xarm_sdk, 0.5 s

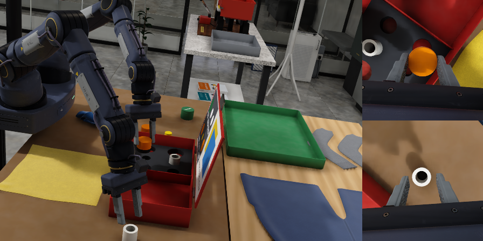R 526 -604 902, 26 -23 -94, -65 -76 0, 45. L 506 -233 936, 18 -29 -94, -86 -51 0, 47. Base. Camera 629 -1510 1573, -1 92 -39, 99 7 13
right.set_servo_cartesian([526.0, -603.5, 901.6, 179.8, -20.1, -40.3])
right.set_gripper_position(350)
left.set_servo_cartesian([505.9, -233.5, 936.0, -179.9, -20.0, -59.1])
left.set_gripper_position(360)
base.move(0.0, 0.0, 0.0)

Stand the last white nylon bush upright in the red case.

right.set_servo_cartesian([528.5, -602.9, 889.7, 179.8, -20.1, -40.4])
right.set_gripper_position(497)
left.set_servo_cartesian([513.5, -246.3, 917.3, -179.9, -20.0, -59.0])
left.set_gripper_position(286)
base.move(0.1, 0.2, 0.0)
